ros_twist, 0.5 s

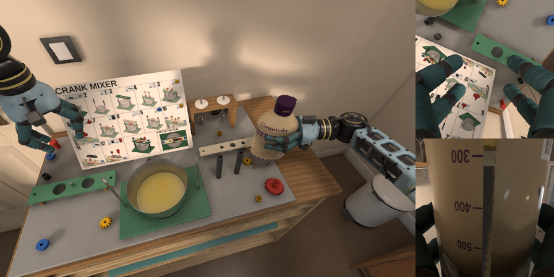R 529 -181 1055, 10 98 -19, -99 10 -2, 61, tips 18 -37 130, 19 40 131, -19 37 131, -19 -36 131. L 418 334 1162, 0 0 -100, -65 76 0, 45, tips 18 31 131, 19 -30 131, -19 -30 131, -19 30 131. Base. Head 0 50. Camera 130 3 1500, 64 0 -77, 0 -100 0

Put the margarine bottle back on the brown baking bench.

right_twist: {linear: {x: 0.001, y: -0.003, z: -0.001}, angular: {x: 0.00, y: 0.00, z: 0.00}}
right_gripper: {position: 0.046}
right_thumb: {thumb_x: 0.000, thumb_y: 0.000, thumb_z: 0.000}
right_index: {index_x: 0.000, index_y: 0.000, index_z: 0.000}
right_middle: {middle_x: 0.000, middle_y: 0.000, middle_z: 0.000}
right_ring: {ring_x: 0.000, ring_y: 0.000, ring_z: 0.000}
left_twist: {linear: {x: 0.001, y: -0.003, z: 0.001}, angular: {x: 0.00, y: 0.00, z: 0.00}}
left_gripper: {position: 0.045}
left_thumb: {thumb_x: 0.000, thumb_y: 0.000, thumb_z: 0.000}
left_index: {index_x: 0.000, index_y: 0.000, index_z: 0.000}
left_middle: {middle_x: 0.000, middle_y: 0.000, middle_z: 0.000}
left_ring: {ring_x: 0.000, ring_y: 0.000, ring_z: 0.000}
cmd_vel: {linear: {x: 0.051, y: -0.174}, angular: {z: 0.162}}
head: {pan: 0.00, tilt: 0.00}
